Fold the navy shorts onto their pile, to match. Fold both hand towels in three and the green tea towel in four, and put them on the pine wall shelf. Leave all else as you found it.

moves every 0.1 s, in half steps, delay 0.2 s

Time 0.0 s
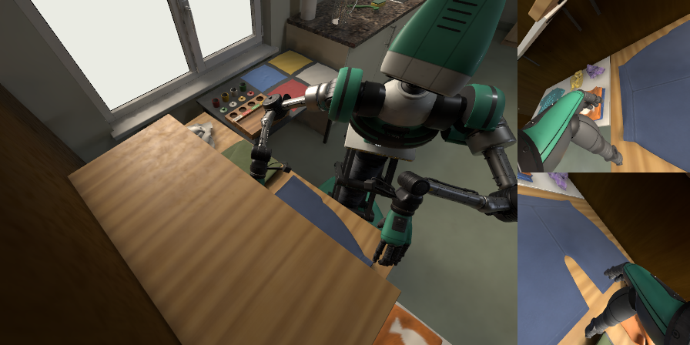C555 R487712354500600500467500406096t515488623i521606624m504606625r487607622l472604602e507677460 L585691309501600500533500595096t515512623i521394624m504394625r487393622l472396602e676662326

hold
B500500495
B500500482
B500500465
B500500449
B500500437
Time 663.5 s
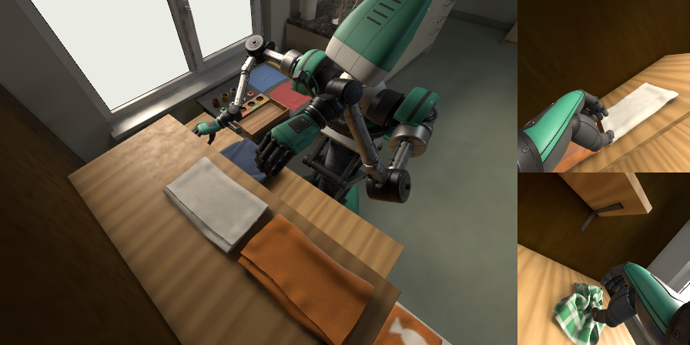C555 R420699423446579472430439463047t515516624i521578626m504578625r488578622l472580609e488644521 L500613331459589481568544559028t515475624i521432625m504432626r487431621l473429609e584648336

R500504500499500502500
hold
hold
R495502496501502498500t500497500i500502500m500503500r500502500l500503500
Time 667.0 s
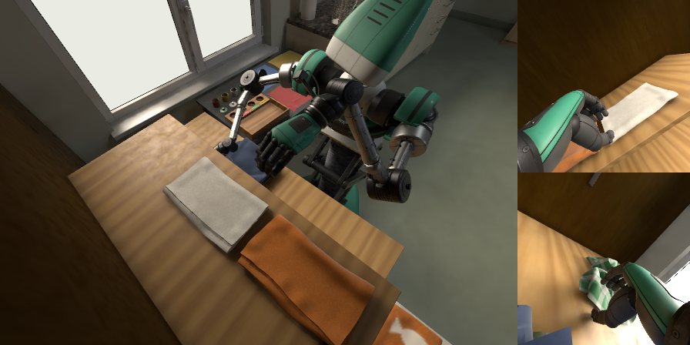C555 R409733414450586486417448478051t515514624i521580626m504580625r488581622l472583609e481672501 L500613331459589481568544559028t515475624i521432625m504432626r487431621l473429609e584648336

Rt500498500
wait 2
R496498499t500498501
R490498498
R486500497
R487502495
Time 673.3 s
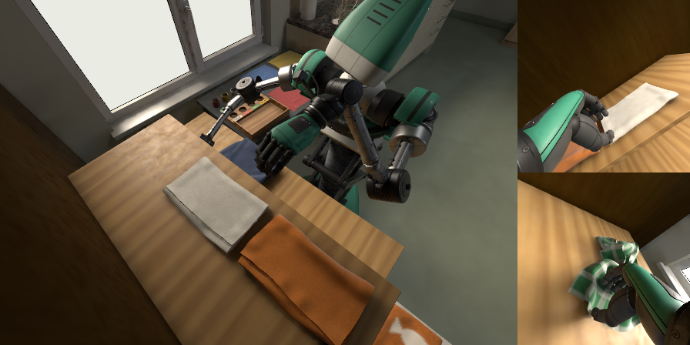C555 R402735412495600499401495484047t515516624i521577626m504577625r488577622l472580609e476671487 L500613331459589481568544559028t515475624i521432625m504432626r487431621l473429609e584648336

R502510501
R502510501
R500508500
hold
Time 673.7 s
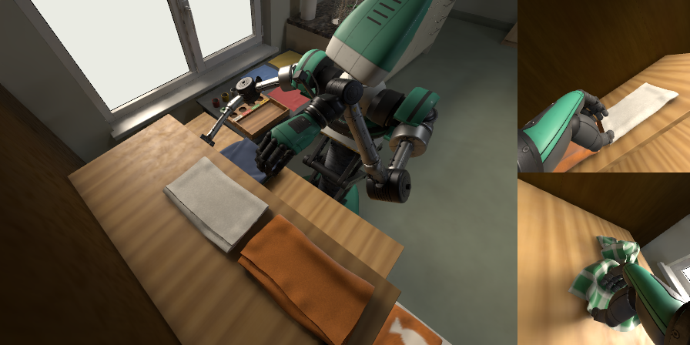C555 R402736412495600499401495484046t515516624i521577626m504577625r488577622l472580609e476672487 L500612331459589481568544559028t515475624i521432625m504432626r487431621l473429609e584648336

hold
Rt501506500i500495500m500495500r500495500l500495500
R501506503
Ri500494500m500495500r500494500l500495500
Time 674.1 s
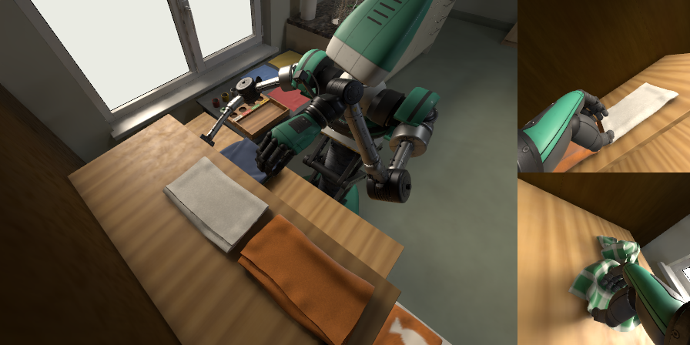C555 R402736412495600499401495484046t514516624i521577626m504577625r488577622l472580609e476672486 L500613331459589481568544559028t515475624i521432625m504432626r487431621l473429609e584648336

R499504502t500505500i500494500m500495500r500494500l500495500
Rt500504500i500494500m500495500r500494500l500495500
Rt500504500i500494500m500495500r500494500l500495500
Rt500505500i500494500m500495500r500494500l500495500
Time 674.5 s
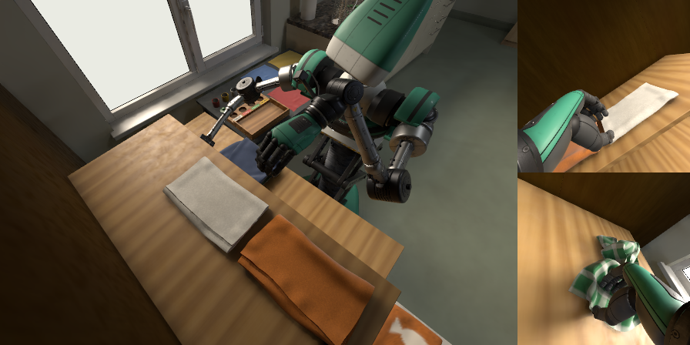C555 R402736412495600499401495484034t515521624i521570626m504570625r488570622l472573609e476672487 L500613331459589481568544559028t515475624i521432625m504432626r487431621l473429609e584648336

Rt500505500i500494500m500495500r500494500l500495500
Rt500505500i500494500m500495500r500494500l500495500
Rt500505500i500494500m500495500r500494500l500495500
Rt500506500i500494500m500495500r500494500l500495500
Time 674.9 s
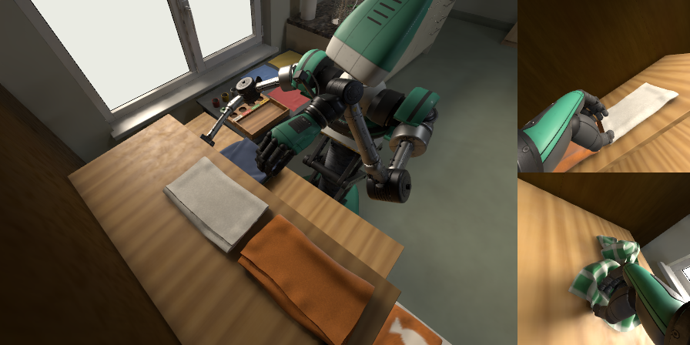C555 R402736412495600499401495484024t515525625i521562626m504564625r488563622l472566609e476672487 L500613331459589481568544559028t515475624i521432625m504432626r487431621l473429609e584648336

Rt500506500i500494500m500495500r500494499l500495500
Rt500506500i500493500m500495500r500494499l500495500
Rt500506500i500493499m500495500r500494500l501495500
Rt500506500i500493498m500495500l501495500
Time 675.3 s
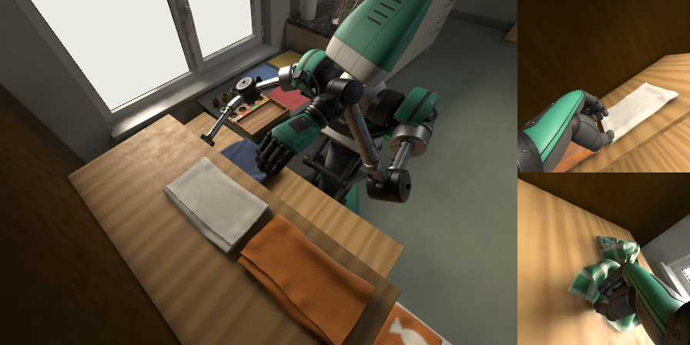C555 R402736412495600499401495484012t515530625i521555626m504558625r487555622l472560609e476672487 L500613331459589481568544559028t515475624i521432625m504432626r487431621l473429609e584648336

Rt500506500i500494498m500495500r500495500l500495500
Rt500507500m500495500r500496500l500495500
R500506500t500508500m500495500l500495500
Rt500505499i500498500l500495500
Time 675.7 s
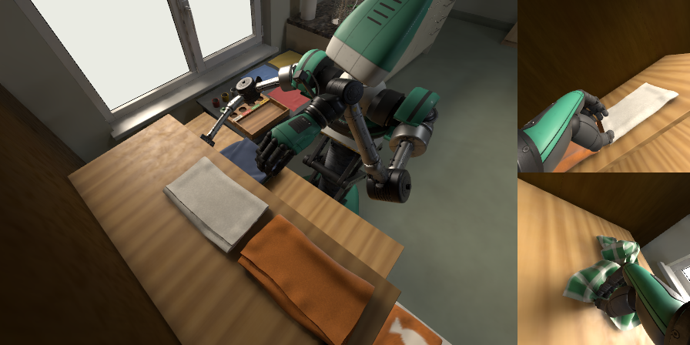C555 R402736412495600499401495484001t515535625i521549625m504553626r487549622l472554609e476672487 L500613331459589481568544559028t515475624i521432625m504432626r487431621l473429609e584648336

R499506502t502522492i499490496m500494497
R499506502t505538481i497480491m501489494
R499504502t508549470i496474485m501486491
Ri496475486m501486492
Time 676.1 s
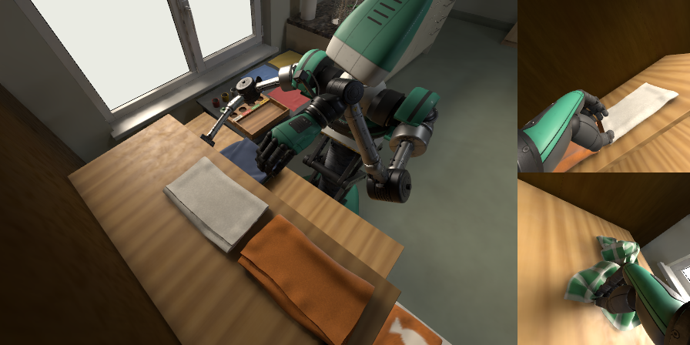C555 R402736412495600499401495484000t514536626i522549625m504550626r487547622l472549609e476672487 L500613331459589481568544559028t515475624i521432625m504432626r487431621l473429609e584648336

hold
R500504500
hold
Rt508546472
hold
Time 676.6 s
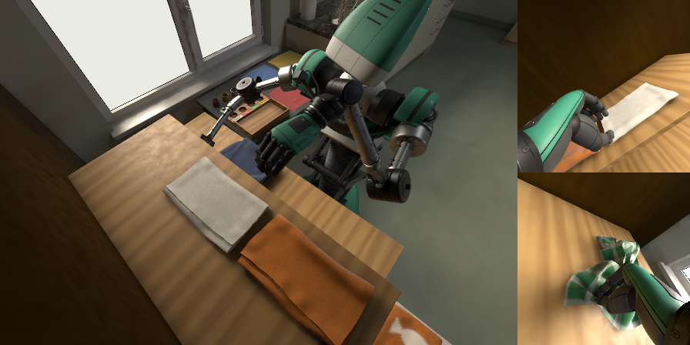C555 R402736412495600499401494484000t513539625i522549625m505550626r487547622l472548609e476672487 L500613331459589481568544559028t515475624i521432625m504432626r487431621l473429609e584648336

hold
R502506501
hold
R500504500
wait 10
R499496502
R499490502501500503500
R499478504500500504500
R499466504500500506500
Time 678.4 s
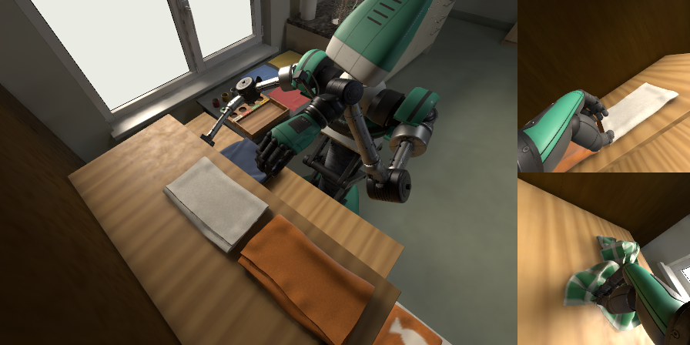C555 R402736412494600499401494484000t513539625i522549625m505550626r487547622l472548609e476672487 L500613331459589481568544559028t515475624i521432625m504432626r487431621l473429609e584648336

R495456507497500507500
R495454509497500507500
R493454512498500510500
R493454514498498510500
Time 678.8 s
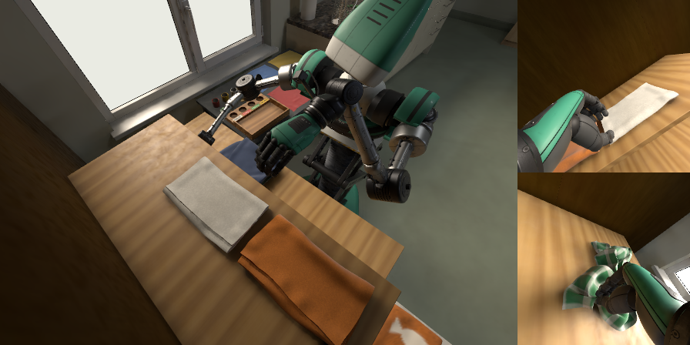C555 R401728413489599498402489484000t513539625i522549625m505550626r487547622l472548609e476669490 L500613331459589481568544559028t515475624i521432625m504432626r487431621l473429609e584648336

R491454518498498510500
R490456520498498510500
R490456522498498512500
R489456524498498512500
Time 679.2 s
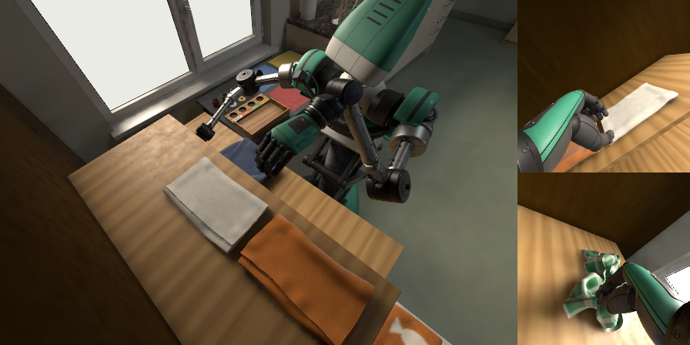C555 R399719417482598497403482483000t513539625i522549625m505550626r487547622l472548609e477666496 L500613331459589481568544559028t515475624i521432625m504432626r487431621l473429609e584648336

R490456526498498512500
R490458526498498510500
R491458524498500510500
R492456522498500510500
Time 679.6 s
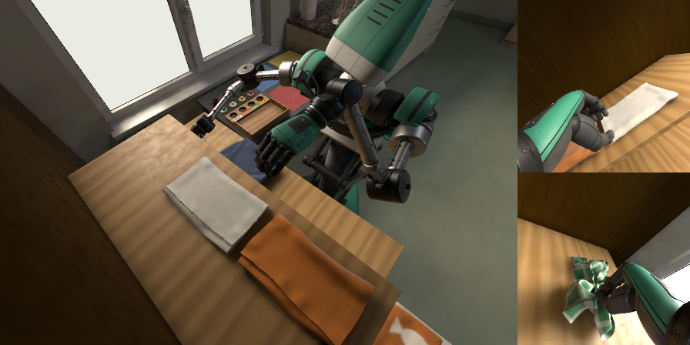C555 R396710422474596495405474482000t513539625i522549625m505550626r487547622l472548609e478661502 L500613331459589481568544559028t515475624i521432625m504432626r487431621l473429609e584648336

R494456521498498510500
R494456521498498510500
R497456520498498510500
R497454518499498508500
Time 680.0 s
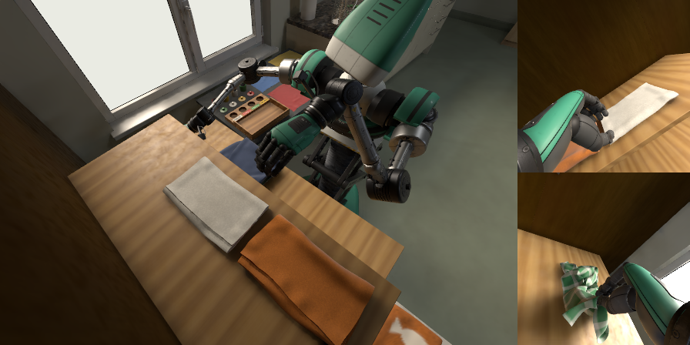C555 R394701426467594494407467482000t513539625i522549625m505550626r487547622l472548609e479657507 L500613331459589481568544559028t515475624i521432625m504432626r487431621l473429609e584648336

R498452516499498508500
R498452516497500507500
R497454518498500506500
R497454518498498506500
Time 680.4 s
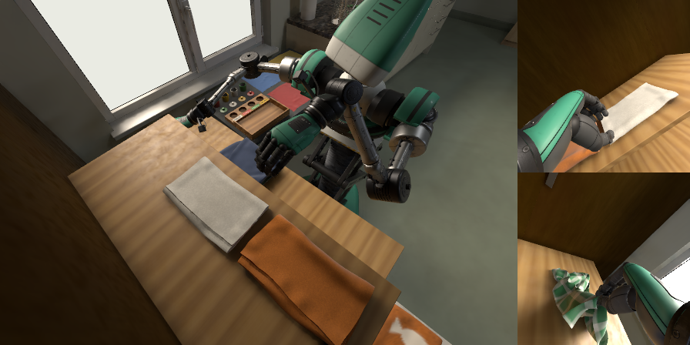C555 R394691430462592492410461481000t513539625i522549625m505550626r487547622l472548609e481653511 L500613331459589481568544559028t515475624i521432625m504432626r487431621l473429609e584648336

R500452517500498506500
R500452517499498508500
R500454517499500508500
R500452517498500506500
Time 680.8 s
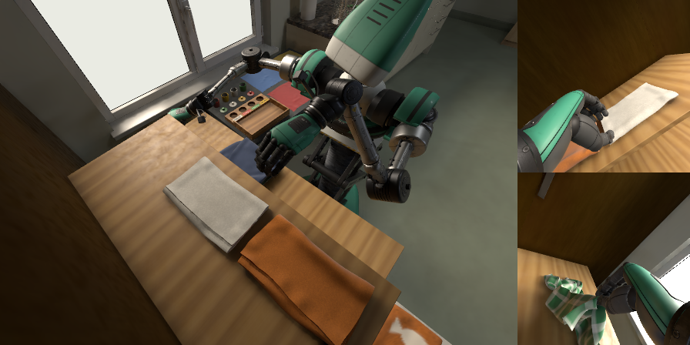C555 R393682433458590491412457481000t513539625i522549625m505550626r487547622l472548609e483649514 L500613331459589481568544559028t515475624i521432625m504432626r487431621l473429609e584648336

R502452518498500506500
R503452516497498507500
R504452517499498508500
R503452516500498506500
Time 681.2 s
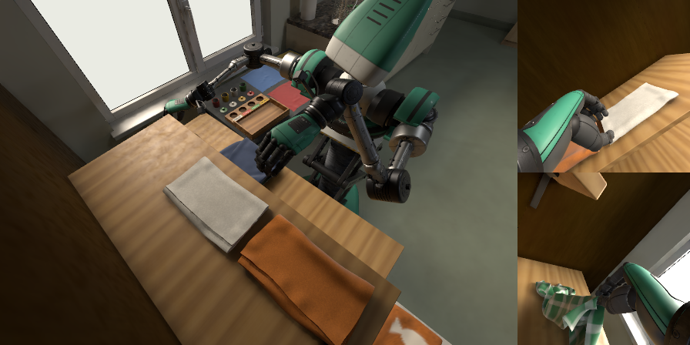C555 R393672437453588489414452481000t513539625i522549625m505550626r487547622l472548609e485645518 L500613331459589481568544559028t515475624i521432625m504432626r487431621l473429609e584648336

R503456514500498506500
R504462512
R505470508499500504500
R502478505499500504500
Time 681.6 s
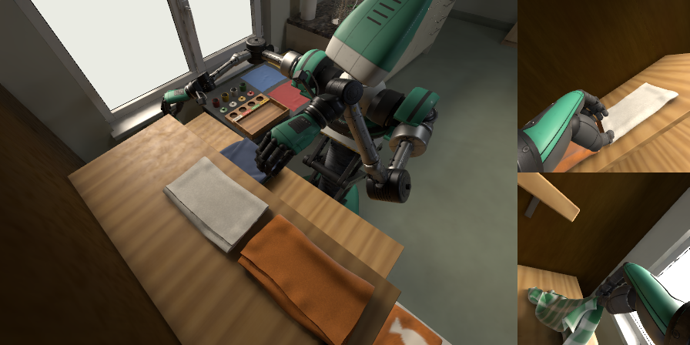C555 R394663440450586489416449480000t513539625i522549625m505550626r487547622l472548609e488641520 L500613331459589481568544559028t515475624i521432625m504432626r487431621l473429609e584648336

R501488503
hold
hold
hold
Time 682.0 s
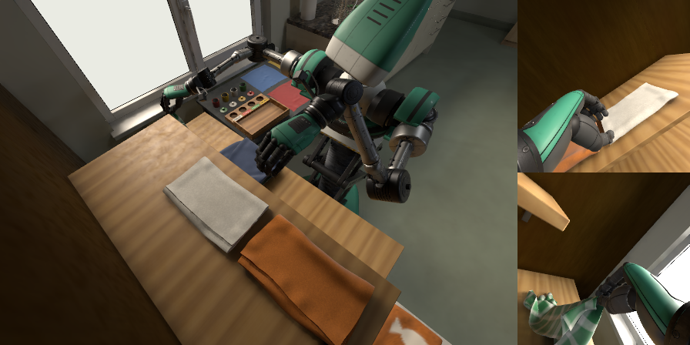C555 R394661440449585488417447481000t513539625i522549625m505550626r487547622l472548609e489640521 L500613331459589481568544559028t515475624i521432625m504432626r487431621l473429609e584648336

hold
hold
hold
hold
